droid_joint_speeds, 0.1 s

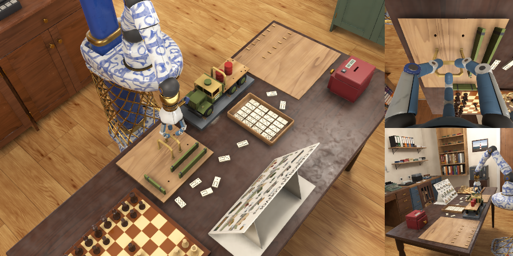R joints 26 28 1 117 -9 34 14, 424 -197 117, -1 -9 -100, 86 -52 4, 28, tips 0 -22 146, 19 11 147, -19 11 146. Torso joints 530. Base. Camera 1156 -804 1398, -42 42 -80, 76 65 -6

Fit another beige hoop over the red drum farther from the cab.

[0.02, 0.11, -0.01, 0.08, -0.01, -0.27, 0.01, 0.80, 0.000, 0.000, 0.000, 0.000, 0.000, 0.000, 0.000, 0.000, 0.000, -0.001, 0.000, 0.000, 0.00]
